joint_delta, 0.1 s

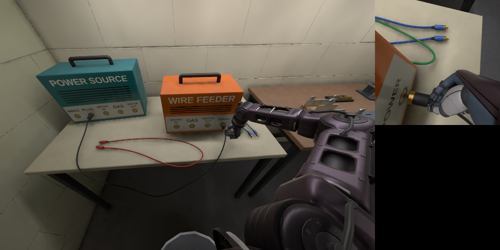R joints 98 83 -118 96 81 -61 158, 448 -450 862, 63 31 -71, -51 -53 -68, 5, tips 13 30 106, 20 47 106, 5 49 106, -8 34 55, -18 33 50. Torso joints 633. Base. Head -28 43. Camera 123 -42 1360, 65 -34 -68, -46 -89 0

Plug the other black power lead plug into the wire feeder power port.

R498491501486507502493495t500501499i500499499m500493499r500500499l500500500 B500500500
